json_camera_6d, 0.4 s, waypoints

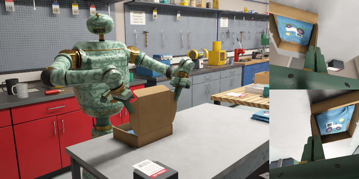R -18 101 1153, 42 78 46, -62 -12 77, 2. L 230 51 1362, -34 93 -16, 67 11 -74, 2. Base. Camera 525, -4 -98 -19
{"right": {"position": [-0.018, 0.101, 1.153], "rotation": [-0.661, 0.610, -0.437, -0.625, -0.124, 0.771], "gripper": 0.002}, "left": {"position": [0.230, 0.051, 1.362], "rotation": [0.664, 0.357, 0.657, 0.667, 0.114, -0.736], "gripper": 0.002}, "base": [0.000, 0.000, 0.000]}

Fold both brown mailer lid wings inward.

{"right": {"position": [-0.023, 0.100, 1.160], "rotation": [-0.741, 0.592, -0.315, -0.482, -0.143, 0.864], "gripper": 0.000}, "left": {"position": [0.224, 0.051, 1.368], "rotation": [0.557, 0.344, 0.756, 0.785, 0.080, -0.615], "gripper": 0.000}, "base": [0.000, 0.000, 0.000]}
